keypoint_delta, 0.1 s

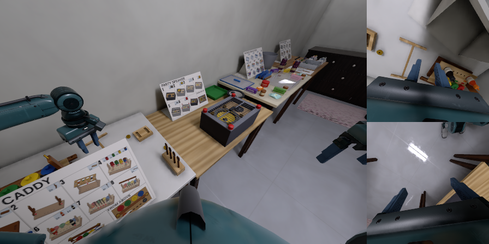R 474 324 193, 0 100 0, -100 0 4, 110. L -367 399 294, -12 99 -9, -45 -13 -89, 34. Base. Camera 607, 0 67 74, 100 0 0

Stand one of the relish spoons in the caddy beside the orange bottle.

R500500500 L550501527506505516523499506 B500500500
